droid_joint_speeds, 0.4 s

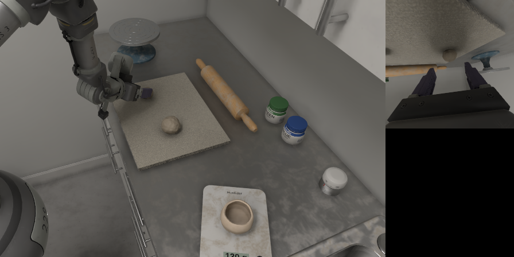R joints -33 59 7 115 2 -49 -8, 491 367 87, 65 51 -57, -62 78 0, 70. Torso joints 314. Camera 297 -442 756, 31 62 -72, 92 -40 5

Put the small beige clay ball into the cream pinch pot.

[-0.03, 0.20, -0.01, -0.33, 0.01, 0.13, -0.01, 0.26, 0.000]
